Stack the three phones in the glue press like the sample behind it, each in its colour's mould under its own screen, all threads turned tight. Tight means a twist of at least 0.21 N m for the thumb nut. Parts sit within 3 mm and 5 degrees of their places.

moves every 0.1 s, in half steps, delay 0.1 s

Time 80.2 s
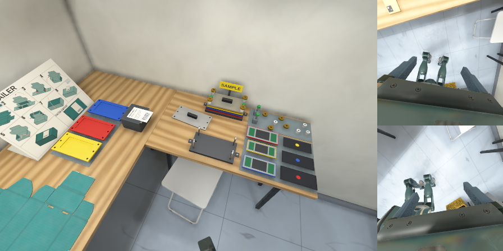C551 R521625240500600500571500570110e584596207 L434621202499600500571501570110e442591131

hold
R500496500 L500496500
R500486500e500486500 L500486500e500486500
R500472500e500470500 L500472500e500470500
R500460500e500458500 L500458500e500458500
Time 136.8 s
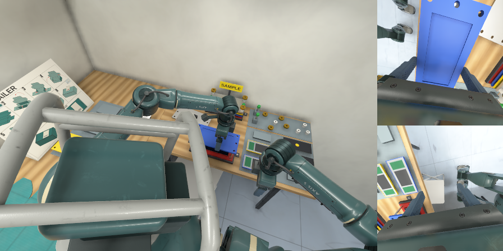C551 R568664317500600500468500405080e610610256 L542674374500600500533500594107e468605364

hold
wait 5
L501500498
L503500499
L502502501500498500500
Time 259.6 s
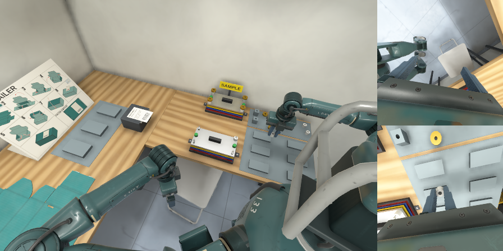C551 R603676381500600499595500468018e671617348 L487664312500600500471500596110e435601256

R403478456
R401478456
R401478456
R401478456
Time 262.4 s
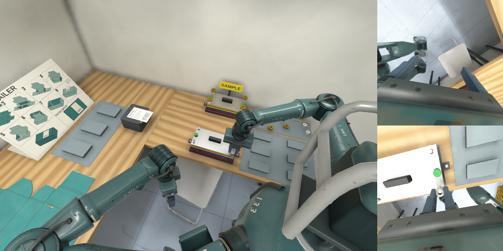C551 R556678359500600498595499468018e629616370 L486664312500600500471500596110e435601256

R500512500
R500512500
R500512500
R500512500
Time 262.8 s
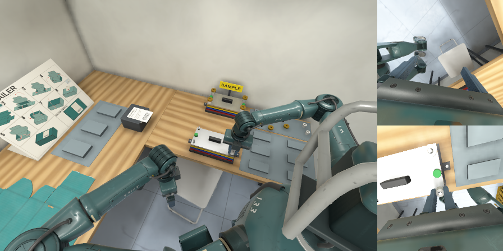C551 R556680359500600498595499468018e628617370 L487664312500600500471500596110e435601256

R500500500
hold
hold
hold
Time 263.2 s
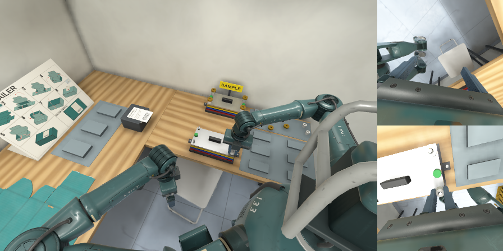C551 R556680359500600498595499468018e628617370 L486664312500600500471500596110e435601256

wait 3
R502500501
hold
R502502501
hold
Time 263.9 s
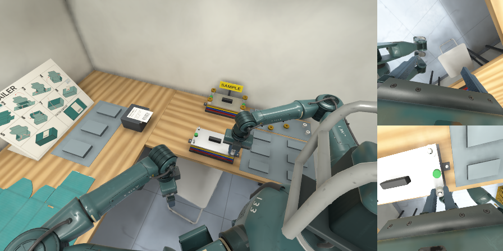C551 R556680359500600498595499468018e629617370 L486664312500600500471500596110e435601256

hold
R499500497
R498502499
hold
R500506500
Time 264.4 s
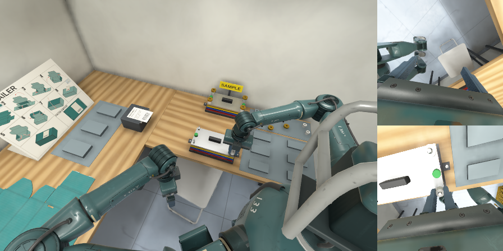C551 R556680359500600498595499468018e629617370 L486664312500600500471500596110e435601256

R500508500
hold
R500502500
hold
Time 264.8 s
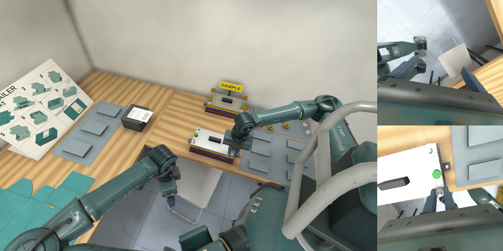C551 R556681359500600498595499468018e629617370 L486664312500600500471500596110e435601256

hold
hold
R500500500500500500511
hold
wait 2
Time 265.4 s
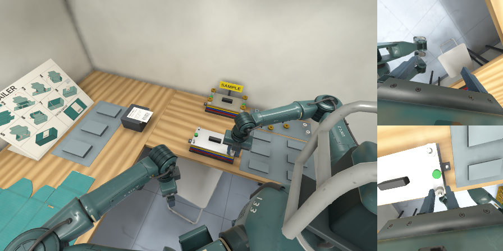C551 R556681359500600498595499468029e629617370 L486664312500600500471500596110e435601256

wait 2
R502476501
R508454502
R534454513
R563470526
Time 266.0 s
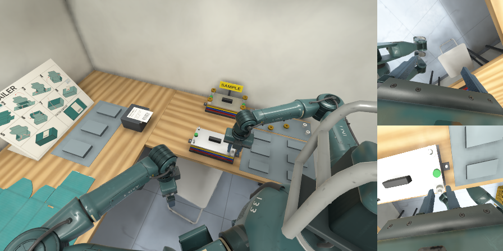C551 R556678359500600498595499468029e630615370 L486664312500600500471500596110e435601256

R588492534
R600508538
R603516540
R605516541501500498500e591504450
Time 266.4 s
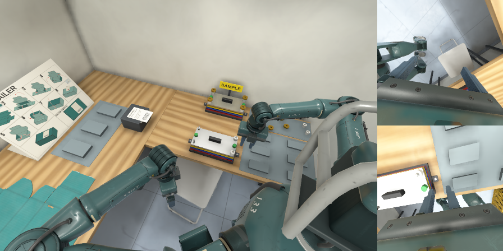C551 R573674366499600498595500468029e647615365 L486664312500600500471500596110e435601256

R605518541
R605518541
R605518541
R605516541
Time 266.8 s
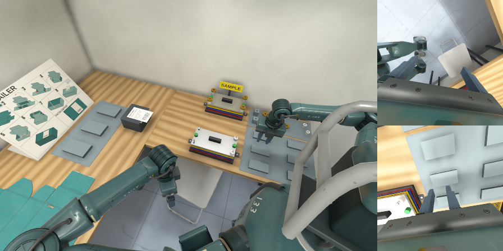C551 R595678374499600499595500468029e666617353 L486664312500600500471500596110e435601256

R603516540
R603516540
R603518540
R603516540
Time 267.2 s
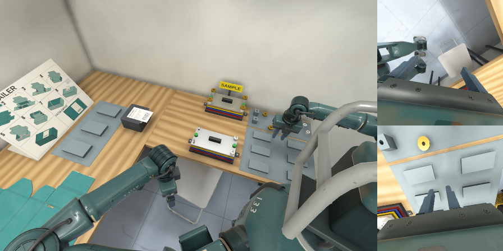C551 R616681382499600499595501468029e678619341 L486664312500600500471500596110e435601256

R604516538
R604516538498500499500
R603516540
R601518539
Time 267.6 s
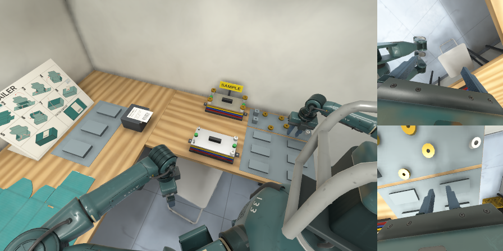C551 R638685390499600499595501468029e683619333 L486664312500600500471500596110e435601256

R598518537
R592518535
R573518529
R551518520
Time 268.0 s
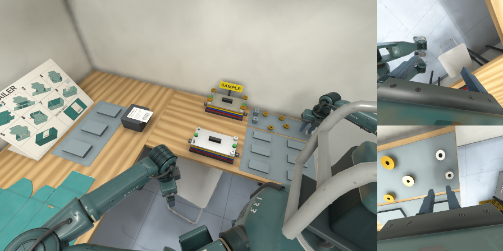C551 R659688398499600499595501468029e685620330 L486664312500600500471500596110e435601256

R526512511
hold
hold
hold
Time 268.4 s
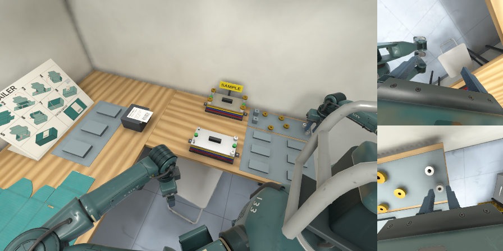C551 R666691401499600500595501468029e684620331 L486664312500600500471500596110e435601256

hold
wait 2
R500512500
R497522501499500502500
R497526501
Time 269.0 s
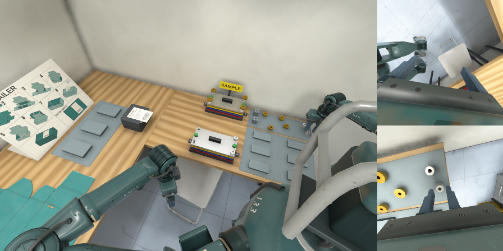C551 R666691401499600500595501468029e684620331 L486664312500600500471500596110e435601256

R500522500
R500514500
hold
hold
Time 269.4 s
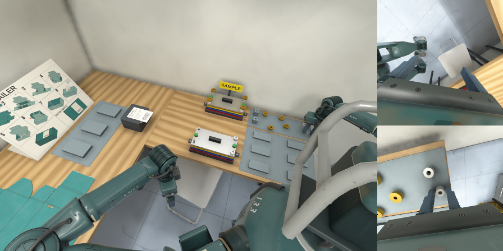C551 R666696401498600499595501468029e683620332 L486664312500600500471500596110e435601256

hold
R500500500500500500484
hold
hold
hold
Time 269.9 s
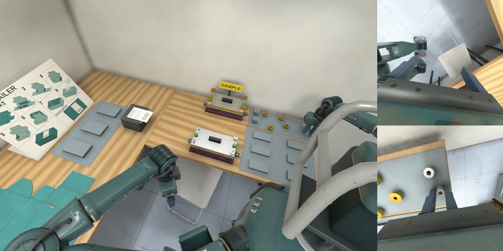C551 R666696401498600499595501468018e683620332 L486664312500600500471500596110e435601256

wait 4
R489476499
R474454498
R441452496
R411466497
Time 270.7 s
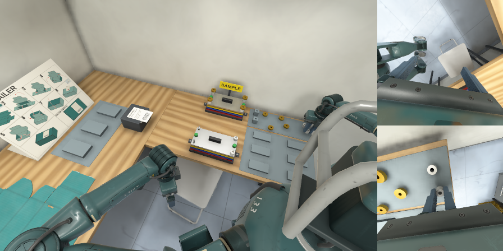C551 R664693401498600499595502468018e684620332 L487664312500600500471500596110e435601256

R392476496
R386480495500500500500
R384482494
R384484494
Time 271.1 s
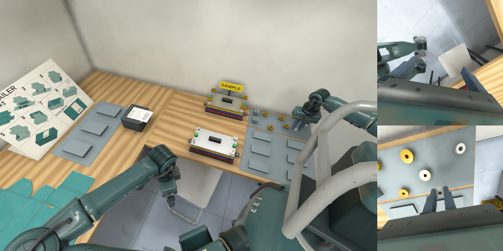C551 R643685400499600499595501468018e680620337 L486664312500600500471500596110e435601256

R386484495
R386484495502500501500e455496551
R384484494e447490554
R384484494e441496553
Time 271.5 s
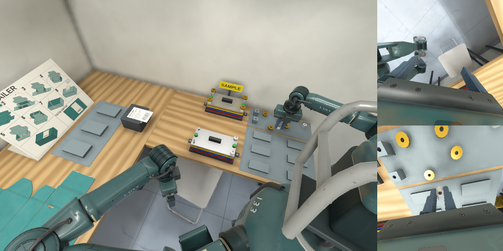C551 R622682399499600499595501468018e672621348 L486664312500600500471500596110e435601256

R384484494e430498556
R387484493
R387482493
R387484493
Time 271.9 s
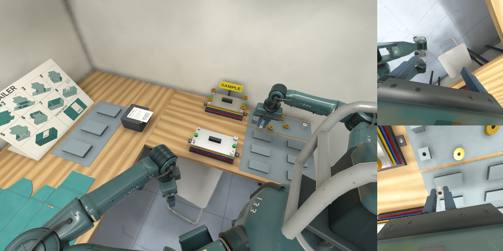C551 R594679398499600499595500468018e657620360 L487664312500600500471500596110e435601256

R386484495
R386484495
R385482492
R385484492
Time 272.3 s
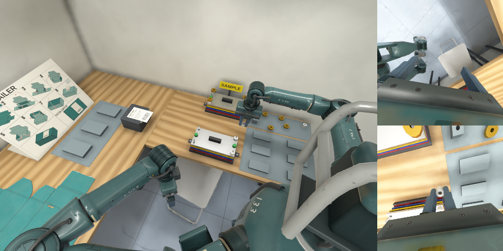C551 R570675397499600499595500468018e638619368 L486664312500600500471500596110e435601256

R387484493499500502500
R387484493
R387484493
R387484491
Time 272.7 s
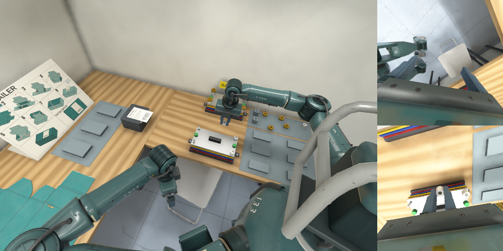C551 R546672396499600498595500468018e616618372 L486664312500600500471500596110e435601256

R391488493
R402494494
R432512496
R467530499
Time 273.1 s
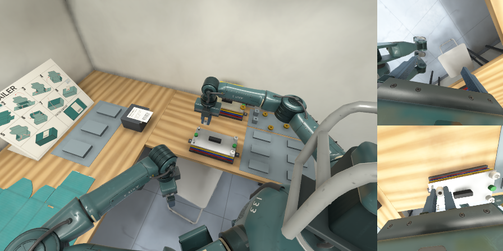C551 R524669395499600498595500468018e593617368 L486664312500600500471500596110e435601256

R490526502
R499510502
hold
hold
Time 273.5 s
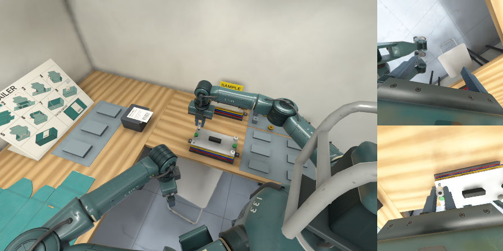C551 R519673395499600499595501468018e588619366 L486664312500600500471500596110e435601256

hold
R500500500
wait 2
R500502500
R499506502
R499508502498500499500
R499510502
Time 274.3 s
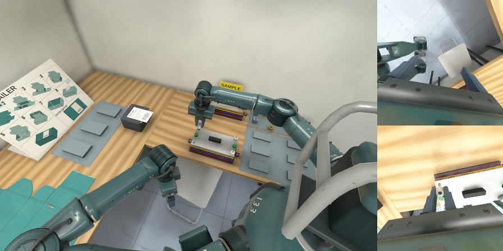C551 R519674395499600498595501468018e588619366 L486664312500600500471500596110e435601256

R500512500
R500512500
R500510500
R500510500
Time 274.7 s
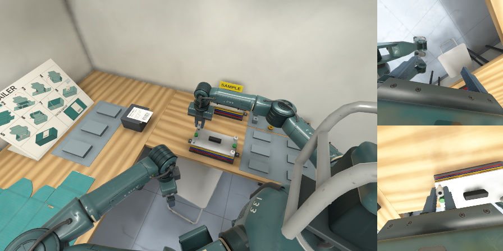C551 R519676395499600498595500468018e587620366 L486664312500600500471500596110e435601256

R500512500
R500512500
R500512500
R498512499
